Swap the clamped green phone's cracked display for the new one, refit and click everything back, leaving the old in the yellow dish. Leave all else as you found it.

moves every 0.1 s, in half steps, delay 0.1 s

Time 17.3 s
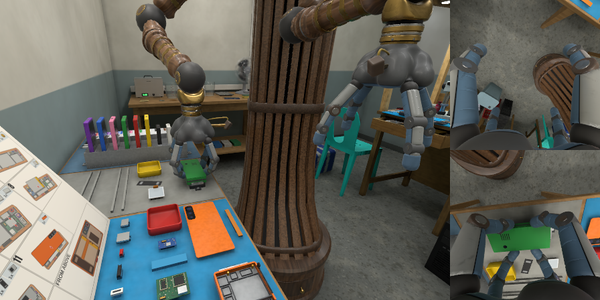C522 R477582410500600500446500416066t500456677i540488674m491542676r455512675e431466492 L578537360500600500400500503195t500610679i610500679m500390679r390500679e560472463

Rt499525488i477533488m519464481r524466489
R500490502500502500500t499525489m520465482r523466489
R500488502i477533488m521466482
R500486502t499524489m522466482r522467490
R500490502t499524489m523466482
R502492502t499524489i478532489m524467482r520468490
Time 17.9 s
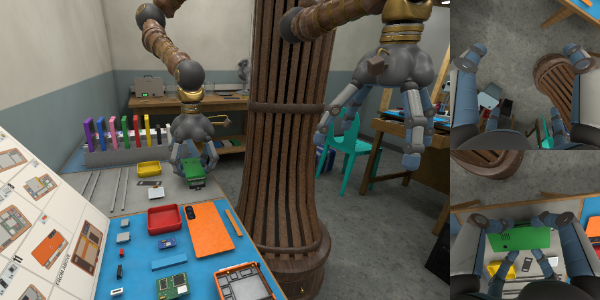C522 R476580410500600500445500416067t500456677i540488675m492542676r454512675e431465492 L578537360500600500400500503195t500610679i610500679m500390679r390500679e560472463

R502492502t499524489r520468491
R502492502t499524489m525467482
R502490502
R502490502t499524490m527466482
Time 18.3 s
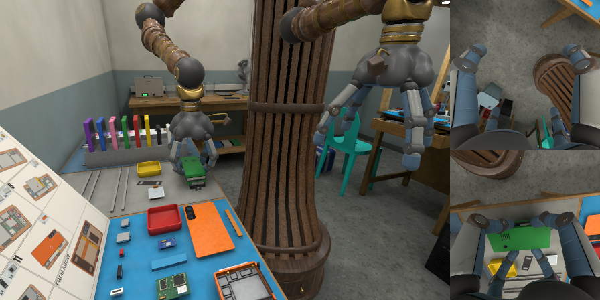C522 R476579410500600500445500416067t500456677i540489675m492542677r454512675e430465493 L578537360500600500400500503195t500610679i610500679m500390679r390500679e560472463

R502488502t499524489m527466481
R502484502
R502482502
R500482502
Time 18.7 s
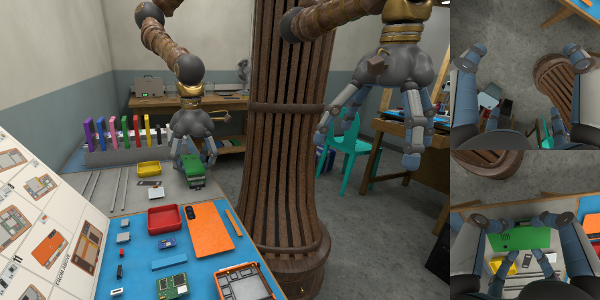C522 R476576410500600500445500416067t500456677i541488675m492542677r454512675e430464493 L578537360500600500400500503195t500610679i610500679m500390679r390500679e560472463

R500486502
R502492502
Rt499524489
Rt499524489
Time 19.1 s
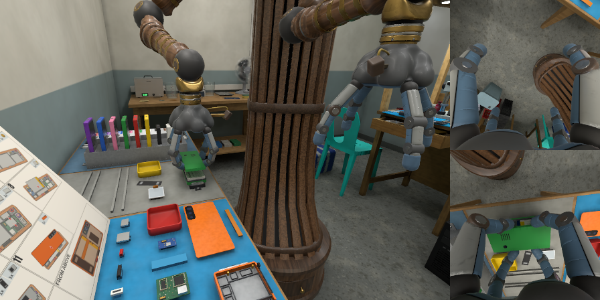C522 R476574410500600500445500417067t500456677i541488675m492542677r454512675e429463493 L578537360500600500400500503195t500610679i610500679m500390679r390500679e560472463

Rt499524489
Rt499524489
Rt499524489
Rt499524489i478532489r521467491
Rt498524488
Rt498524488
Rt498524488
R495498497t498520492i485529494m525472486r516470494
R486496488t499517493i490527496m523476489r511472496
R472494476500498500500t499514494i492525497m521480491r508474497
R457496464500496500500t499513495i494524497m520482492r506475498
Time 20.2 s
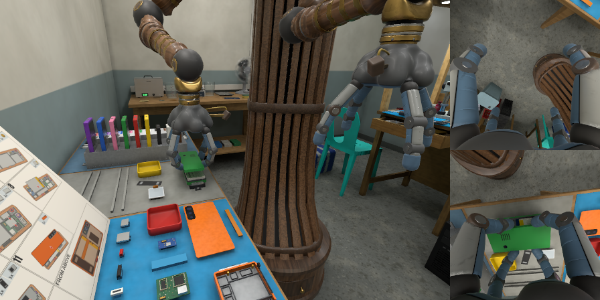C522 R475574409500600500445500417068t500455677i542489675m493543677r454512675e428463492 L578537360500600500400500503195t500610679i610500679m500390679r390500679e560472463

R443498451500496500500t499512496i496522498m519483493r504477499e485482462
R433498440498496500500t499511497i497522499m519485494r503478500e486480456
R429496435498496500500t499510496i497521499
R427496435500496500500t499510497i498521500m518486495r502479500
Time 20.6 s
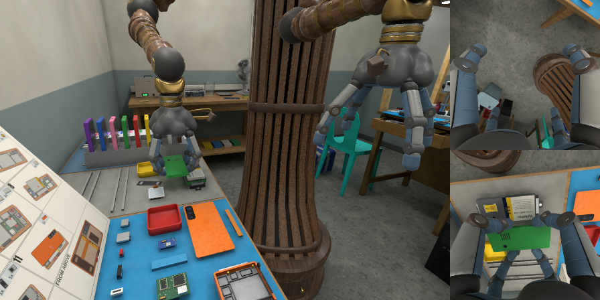C522 R463573398500600500448500415069t500454677i542489675m492543677r453511676e426459485 L578537360500600500400500503195t500610679i610500679m500390679r390500679e560472463

R427496435498496500500t499510497m518487495r502479499
R425496436498496500500t499510497i498520500
R427504437498496502500t499510496r502480499e500488441
R431514439498496502500e507494436
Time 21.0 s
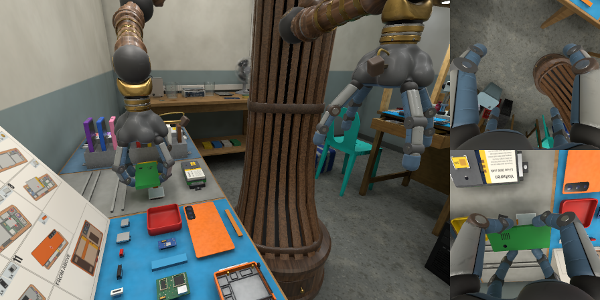C522 R446573383501600500450501413070t500454678i543490676m492543677r452510676e425456474 L578537360500600500400500503195t500610679i610500679m500390679r390500679e560472463

R445530453t499509496e519506445
R468548474e527520458
R489550491
R500538500
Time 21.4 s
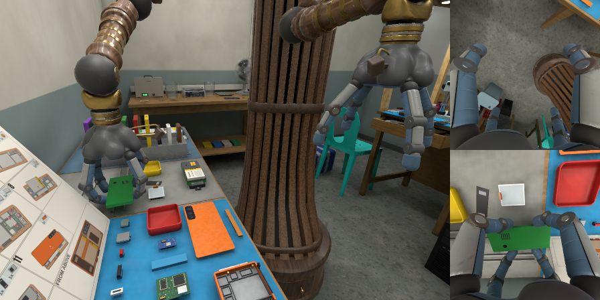C522 R434580373501600501452501412070t500454677i543490676m492543677r452510676e428457463 L578537360500600500400500503195t500610679i610500679m500390679r390500679e560472463

R503520504
R503506504t499509497i498519499m517488495
Rt499509497
Rt499509497
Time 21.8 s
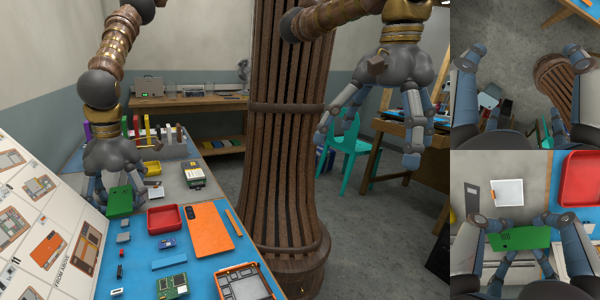C522 R433586372500600500452500412070t500454677i544490676m492543677r452510676e430460461 L578537360500600500400500503195t500610679i610500679m500390679r390500679e560472463

Rt499509497
Rt500504499i499506500m505494498r501494500
Rt500501500i499500500m500500501r501500500
Rt500499500i501500500m500501500r499500500
Rt500498500i502501500m501502500r498499500
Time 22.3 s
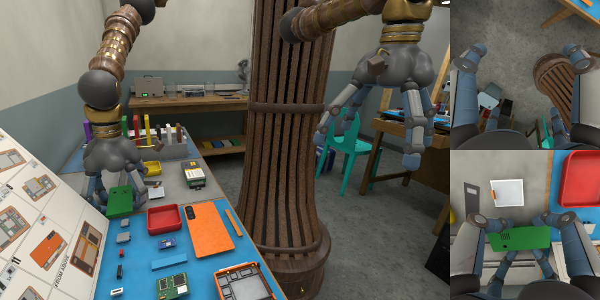C522 R434586372500600500452500412070t500454677i544489676m491543677r451511676e430460461 L578537360500600500400500503195t500610679i610500679m500390679r390500679e560472463

Rt500498500i503502500m502503500r497498500
Rt500497500i503502500m502504500r497498500
Rt500489501i512505502m505515501r489495502
Rt500482501i520509503m505522501r482491502
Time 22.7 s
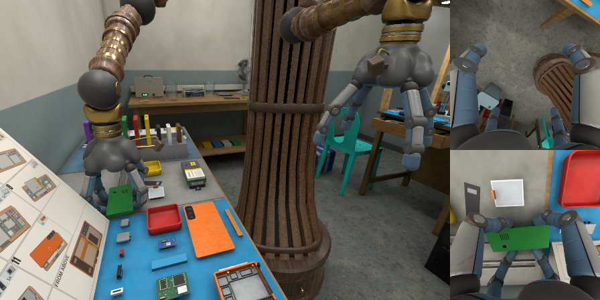C522 R433586372500600500452500412074t500452677i546489676m491546677r448511676e430460461 L578537360500600500400500503195t500610679i610500679m500390679r390500679e560472463

Rt500481501i516508502m506524501r487492502
Rt500486501m507520501r489495502
Rt500499500i504504501m508513500r493495501
Rt500504500m507507500r493495501
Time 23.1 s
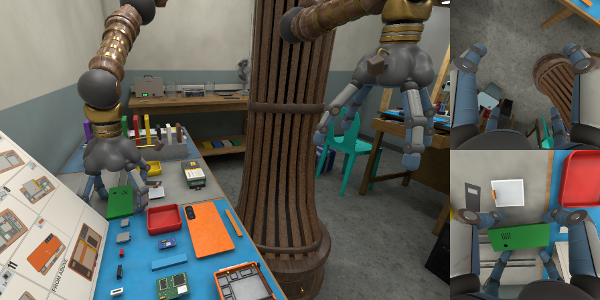C522 R433586372500600500452500413117t500432678i563498678m498568678r436503678e430460461 L578537360500600500400500503195t500610679i610500679m500390679r390500679e560472463

Ri502503501m505503500r494495501
Rt500503500m502499501
Ri503503501m500496501
Ri503504501m498493501r498498501
Rm497491500
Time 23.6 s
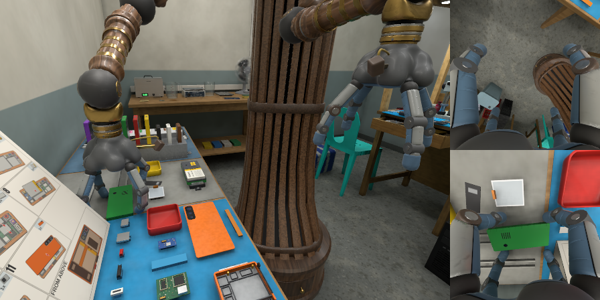C522 R433586372500600500452500412118t500436679i563499678m504574679r431498679e430460461 L578537360500600500400500503195t500610679i610500679m500390679r390500679e560472463

Rm497491500r500500501
Rm497493500
Ri503504501m498497500
Rm499499500r501500500
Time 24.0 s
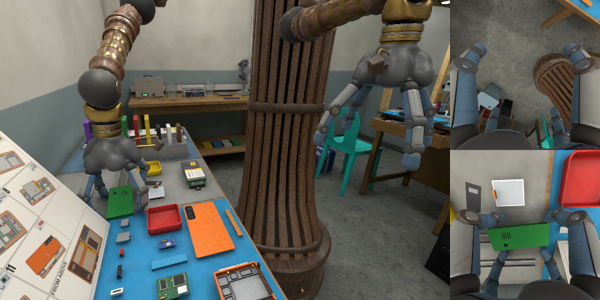C522 R433586373500600500452500412109t500436679i563499679m501564679r431498679e430460461 L578537360500600500400500503195t500610679i610500679m500390679r390500679e560472463

Ri503505501r501501500
hold
Rr502501500
hold
R504498499r502501500
R504492499r503501500
R502478500500500500500
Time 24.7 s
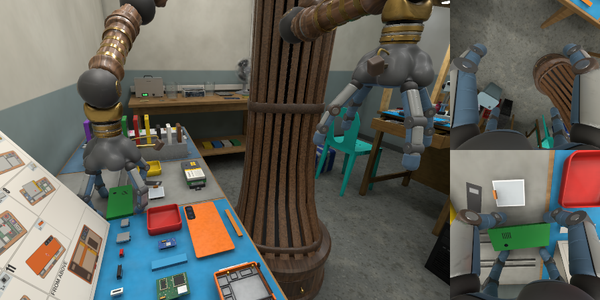C522 R434585373500600500452500412108t500436679i564501679m500563679r432499679e430460461 L578537360500600500400500503195t500610679i610500679m500390679r390500679e560472463

R500462502i499498500r502500500
R503458520i498497499r503500500
R505464550i498497499e476482546
R506476570i499498499e476484560
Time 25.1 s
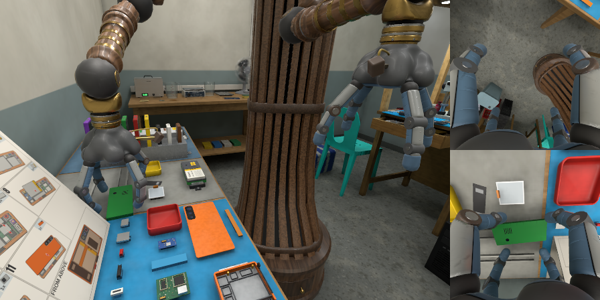C522 R434579374500600500452500412108t500436679i565502680m500563679r435500679e427457465 L578537360500600500400500503195t500610679i610500679m500390679r390500679e560472463

R507488578e483492565
R506496570e489496556
R505500550
R504500528
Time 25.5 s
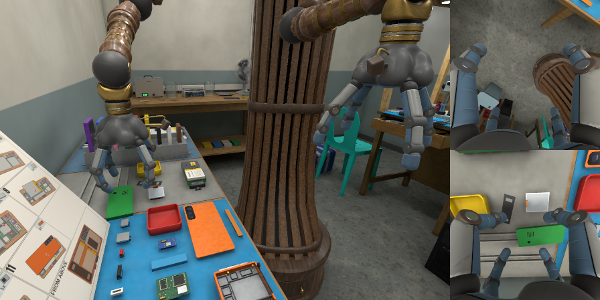C522 R435576389500600499452499412108t500436679i564500679m500563679r436500679e423454480 L578536360500600500400500503195t500610679i610500679m500390679r390500679e560472463

R504498512
hold
hold
hold
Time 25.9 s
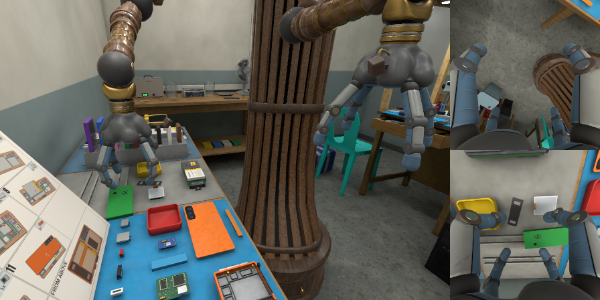C522 R435576392500600500452500412108t500436679i564500679m500563679r436500679e423454483 L578537360500600500400500502195t500610679i610500679m500390679r390500679e560472462

hold
hold
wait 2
Rt500498501i504500501m500503500r496500501
Rt500486504i519500502m500514503r481500501
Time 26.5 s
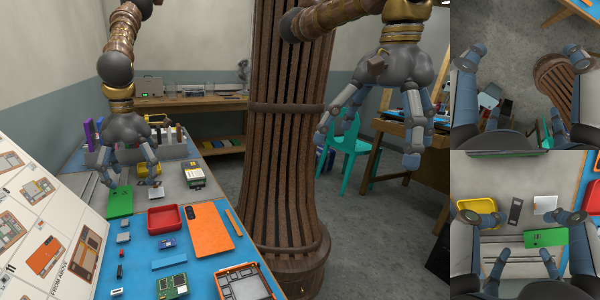C522 R435576392500600500452500412108t500436679i564500679m500563679r436500679e423454482 L578537360500600500400500503195t500610679i610500679m500390679r390500679e560472463

Rt500471504i555500495m500530503r446500495
Rt500464500i563500488m500539500r439500489
Rt500471497i557500479m500533497r441500478
Rt500481496i532500482r470500484
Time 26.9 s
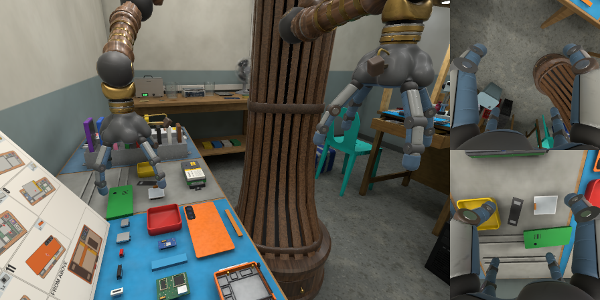C522 R435576392500600500452500412175t500403682i621500674m500597682r381500675e423454482 L578537360500600500400500503195t500610679i610500679m500390679r390500679e560472463

Rt500490498i517500487r485500490
Rt500495499i508500494m500502499r492500493
Rt500499500r494500495
Rt500501500
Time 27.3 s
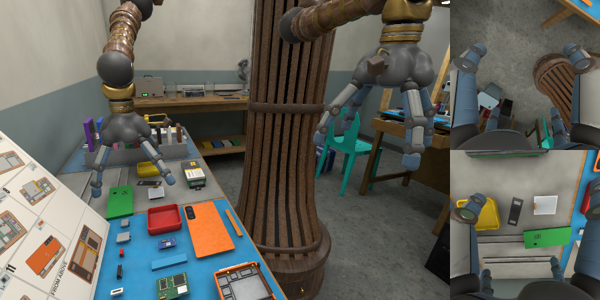C522 R435576392500600500452500412196t500389679i646500658m500610679r357500660e423454482 L578537360500600500400500503195t500610679i610500679m500390679r390500679e560472463

R506496503t500508500m500495500
R517494506t500513500m500489500
R533494508500508500500t500512500m500488500
R552496509500520500500t500509500m500489500
